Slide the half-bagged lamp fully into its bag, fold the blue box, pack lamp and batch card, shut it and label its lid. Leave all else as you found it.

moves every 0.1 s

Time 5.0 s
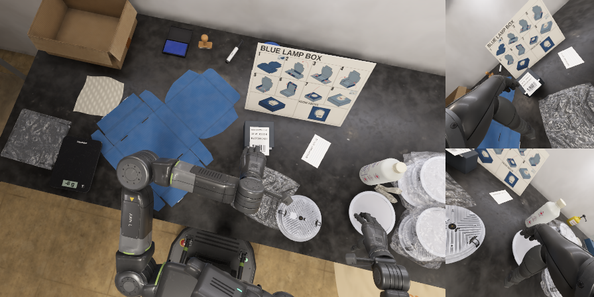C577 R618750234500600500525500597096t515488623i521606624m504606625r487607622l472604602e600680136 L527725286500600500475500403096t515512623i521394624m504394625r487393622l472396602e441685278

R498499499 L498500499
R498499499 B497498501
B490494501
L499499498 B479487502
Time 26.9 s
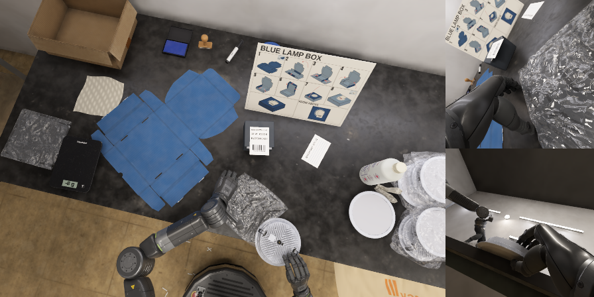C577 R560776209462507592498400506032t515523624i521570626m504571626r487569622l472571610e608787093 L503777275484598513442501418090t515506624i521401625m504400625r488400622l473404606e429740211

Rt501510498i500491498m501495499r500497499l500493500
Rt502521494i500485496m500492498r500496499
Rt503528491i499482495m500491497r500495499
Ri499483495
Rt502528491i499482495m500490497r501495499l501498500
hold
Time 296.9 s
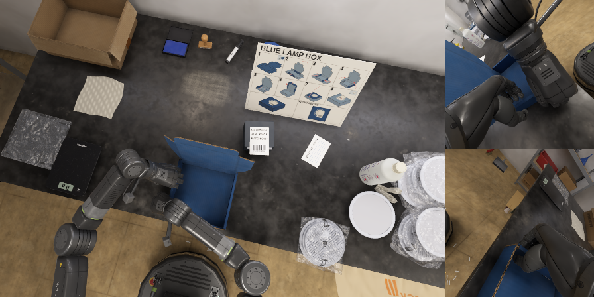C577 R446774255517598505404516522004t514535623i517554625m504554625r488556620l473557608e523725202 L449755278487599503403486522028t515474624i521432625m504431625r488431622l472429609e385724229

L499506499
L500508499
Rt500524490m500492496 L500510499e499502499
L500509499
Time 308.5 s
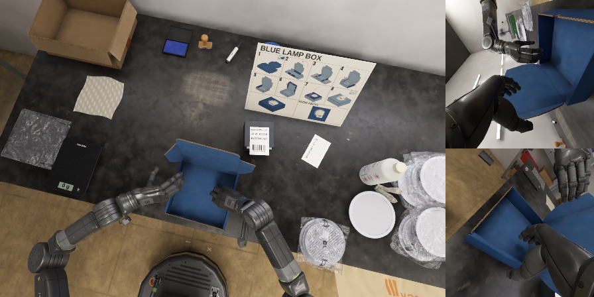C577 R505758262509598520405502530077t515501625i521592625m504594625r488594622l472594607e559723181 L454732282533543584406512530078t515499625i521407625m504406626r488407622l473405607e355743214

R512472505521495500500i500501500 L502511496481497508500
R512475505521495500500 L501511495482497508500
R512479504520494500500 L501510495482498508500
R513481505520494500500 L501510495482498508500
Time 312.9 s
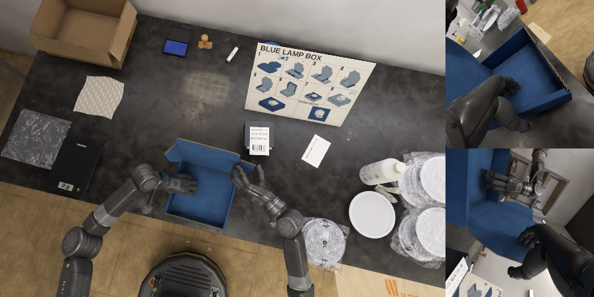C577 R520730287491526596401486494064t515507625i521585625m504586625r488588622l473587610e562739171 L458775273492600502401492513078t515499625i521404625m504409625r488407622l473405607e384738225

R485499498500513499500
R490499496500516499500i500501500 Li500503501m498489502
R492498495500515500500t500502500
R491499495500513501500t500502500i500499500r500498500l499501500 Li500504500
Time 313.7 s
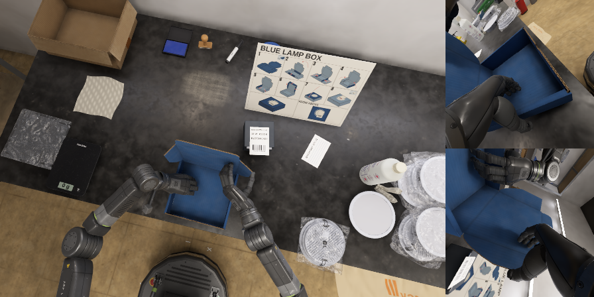C577 R514730285527526593406487531065t514503624i521582625m504585625r488582622l473583610e562741171 L458775273493600502401493513078t515500625i521407625m503405625r488407622l473405607e384738225

R481498495500507501500t501510500i500499500m500499500 Lm499494501
R478498494500499500500t501506500i500502500m500501500
R478498495500491500500t501502500i500506500m500503500r499506500l500507500 Lt500498500i500502500m501499501
R477499495499486500500 Lt501493500i500504500m502502500
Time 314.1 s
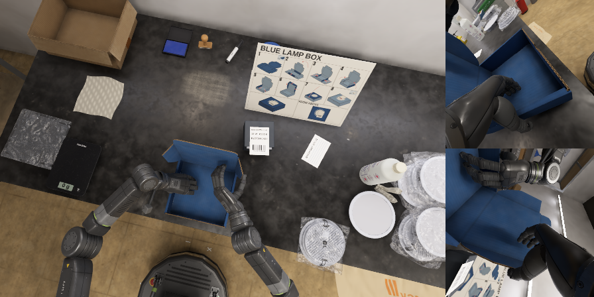C577 R506729283528525593406487532065t515504624i521583625m504585625r488582622l473585609e558745173 L458775273493600502401493512078t515499625i521406626m502405625r488407622l473405607e384738225

R480500498499482500500t501503501 Lt501489500i500506500m502504500
R483500501499481500500t501506501r500502500 Lt500492501r500505500l500505502
R490499503500486500500 L497508498t500495500i500507500m501505500r500508500l500508502
Rt502509501 Lt500498500i500506501m501505501r500508500l500508502
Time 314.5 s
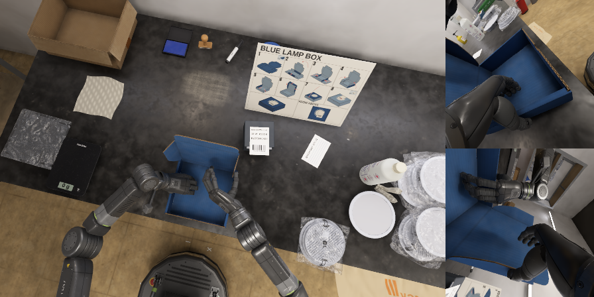C577 R499729283507526596401487511069t514503624i521587625m504587625r487587622l473590609e563734173 L458775273493600502401493512071t515493625i521407625m503407624r488411622l473409608e384738225

R502500499500502500500t502508500 Lt500499500m501504501
R510500496499510500500t502508500 Lt500501500i500505501
R517500495500512501500t502507500 Lt500501500
R522499496500508501500t502505500 Lt500501500i500504500m500502501
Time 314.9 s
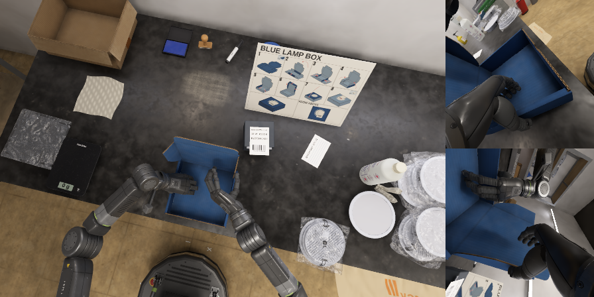C577 R503730282514526595403487518063t515508624i521587625m504587625r487587622l473590609e563738171 L458775273493600502401493512072t515495625i521408625m504408625r488415622l473414609e384738225

R524500497500501500500t502504500 Lt500501500
R524499498500495499500t502502500 Lt500501500i500503500
R516497486500495500500
R503491466500499502500t499497500
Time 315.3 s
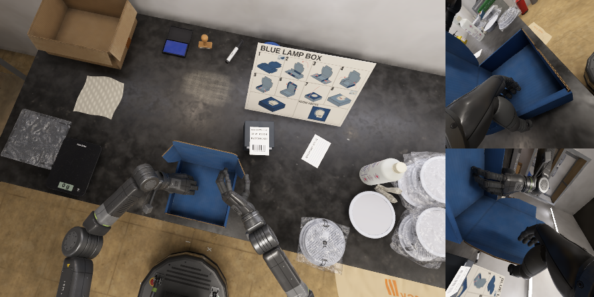C577 R512729280512526596402487516060t517511624i521587625m504587625r487587622l473590609e569732166 L459775273493600502401493512073t515497625i521408625m503408625r488415622l473414609e384738225

R489489459498503506500t499496500
R486486470496508510500
R487486486495511514500t499497500
R488487496495513515500
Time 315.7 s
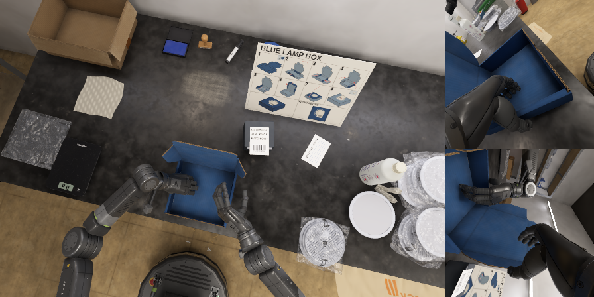C577 R508725268517532593406476525064t516508625i521587625m504587625r487587622l473590609e569739161 L459775273493600502401493512074t515497624i520408625m503408625r488415622l473414609e384738225

R489488499495513515500
R490488500495513515500
R490487500495513515500
R490487500495513515500
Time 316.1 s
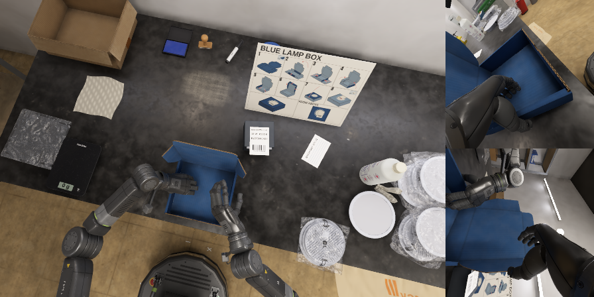C577 R505721267525543587419460543065t515507625i521587625m504587625r487587622l473590609e560747168 L459775273493600502401493512074t515497624i521408625m503408625r488415622l473414609e384738225

R490488500495512515500
R489488500495512516500
R489488500495512515500
R490488500495513515500
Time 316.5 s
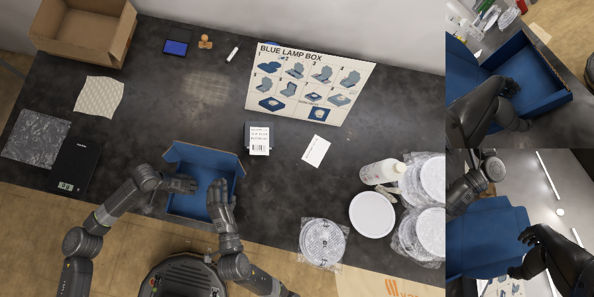C577 R501717267528555579437448558065t515507625i521587625m504587625r487587622l473590609e550750177 L459775273493600502401493512074t515497624i521408625m503408625r488415622l473414609e384738225

R491488500495513515500
R490488500495512515500
R490488500495512515500
R491488501495512515500
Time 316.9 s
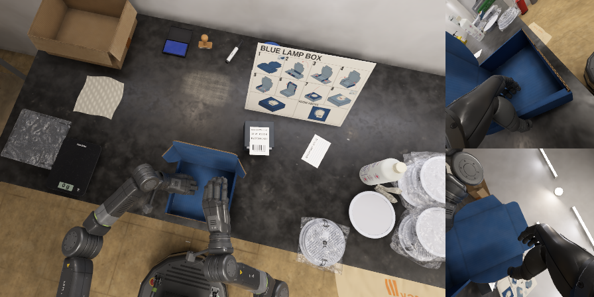C577 R498714267528565571457443570065t515507625i521587625m504587625r487587622l473590609e540750185 L459775273493600502401493512074t515497624i521408625m503408625r488415622l473414609e384738225

R491488501495512515500
R491488500495512514500e480485519
R491488500494513515500e487478518
R492488500494513515500e491474516
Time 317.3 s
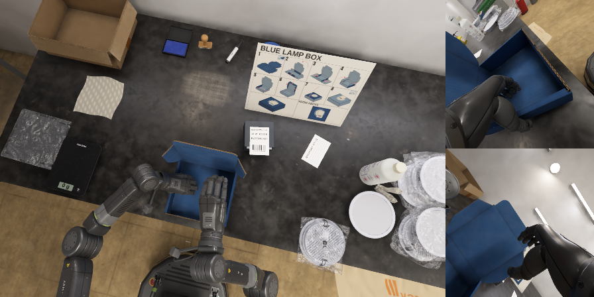C577 R494709267524576560485442580065t515507625i521587625m504587625r487587622l473590609e532744193 L459775273493600502401493512074t515497624i521408625m503408625r488415622l473414609e384738225

R492488500495512515500e491474515
R491488500495512514500e492475513
R491488500495512515500e491475512
R492488500495512515500e491474511
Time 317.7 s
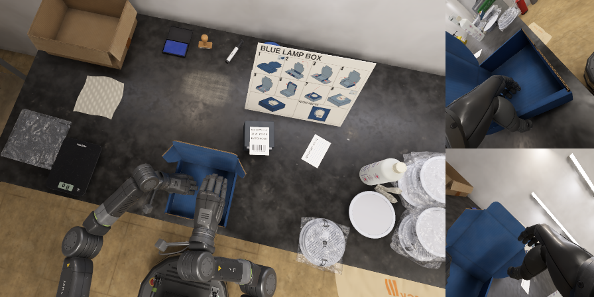C577 R490705267517585550510448585065t515507625i521587625m504587625r487587622l473590609e528734198 L458775273493600502401493512074t515497624i521408625m503408625r488415622l473414609e384738225

R494492499496509511500e494482508
R497495499498505506500e497490504
hold
hold
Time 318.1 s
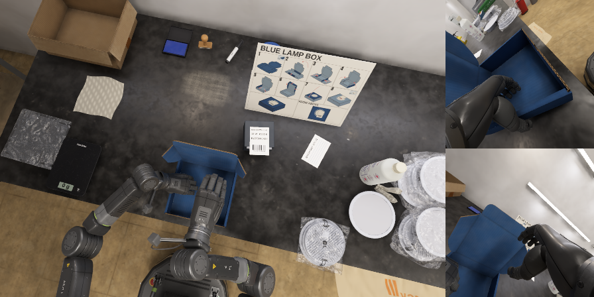C577 R489703267512588546523453585065t515507625i521587625m504587625r487587622l473590609e526729200 L458775273493600502401493512074t515497624i521408625m503408625r488415622l473414609e384738225

hold
hold
hold
R501500500
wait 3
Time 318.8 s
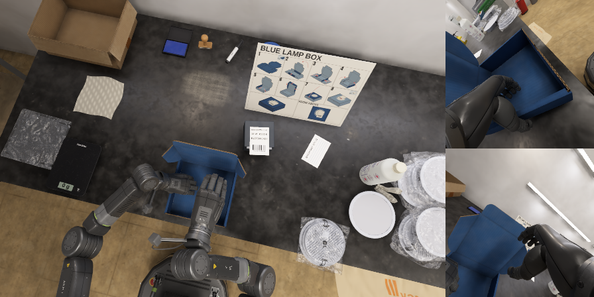C577 R489703267512588546522453585065t515507625i521587625m504587625r487587622l473590609e527729200 L458775273493600502401493512074t515497624i521408625m503408625r488415622l473414609e384738225

R501497507507500498500e509500497
R502495515514499496500e517501493
R503495519519499495500e519505492
R503495519519499496500e513511492
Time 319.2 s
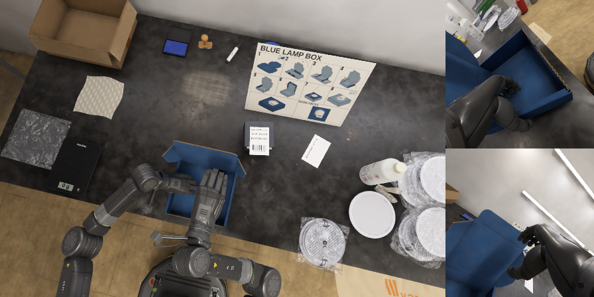C577 R490701272515579559520439577065t515507625i521587625m504587625r487587622l473590609e531729198 L458775273493600502401493512074t515497624i521408625m503408625r488415622l473414609e384738225

R503496520519499496500e505518493
R503495520519499495500e502519493
R502496520519499495500e503517493
R503496520519499495500
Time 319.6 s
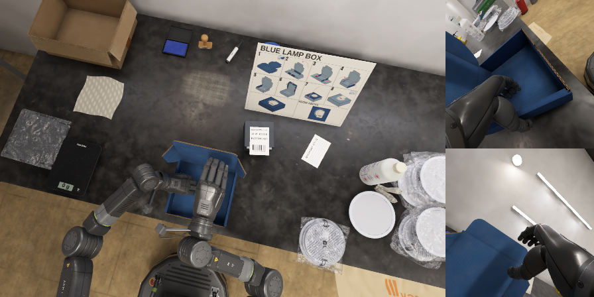C577 R491699281519561577515421559065t515507625i521587625m504587625r487587622l473590609e533736196 L458775273493600502401493512074t515497624i521408625m503408625r488415622l473414609e384738225

R504499525518499496500
R505503530516499496500
R505507530510499497500
R505509523505499498500
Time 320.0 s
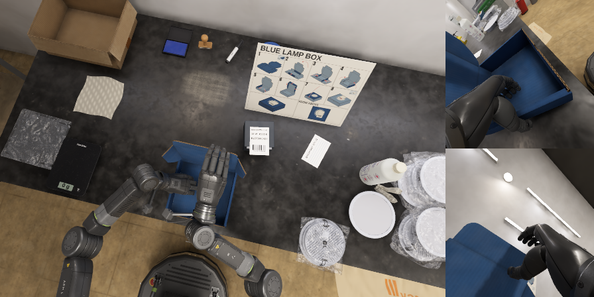C577 R493699292520543588509410542065t515507625i521587625m504587625r487587622l473590609e533740194 L458775273493600502401493512074t515497624i521408625m503408624r488415622l473414609e384738225

R503513511505500499500
R501515501509500498500
R499513495514500497500e502520489
R499507493517500496500
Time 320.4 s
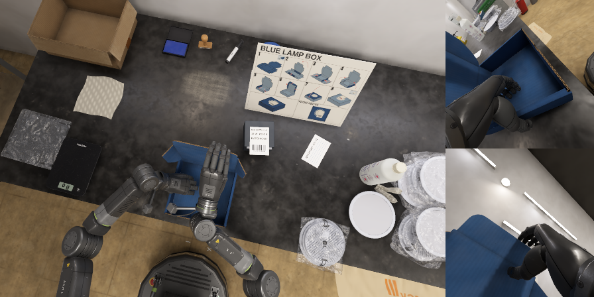C577 R493704295521532592507405531065t515507625i521587625m504587625r487587622l473590609e533746192 L458775273493600502401493512074t515497624i521408625m503408625r488415622l473414609e384738225

R499505492518500496500
R498506492518500496500
R498507492518500496500
R497509491517500496500
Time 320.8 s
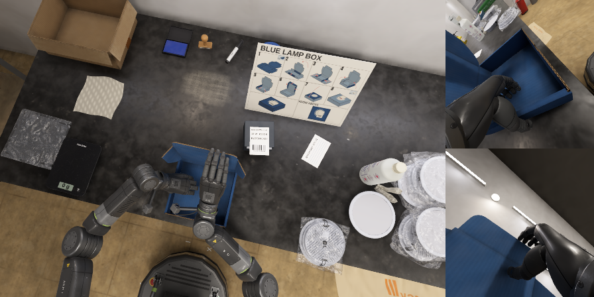C577 R493706292522508597502400507066t515507625i521588625m504588625r487587622l473590609e532753187 L458775273493600502401493512074t515497624i521408625m503408625r488415622l473414609e384738225

R497512489514500496500
R497515487510500497500
R497515487504500499500
R497515488498500501500
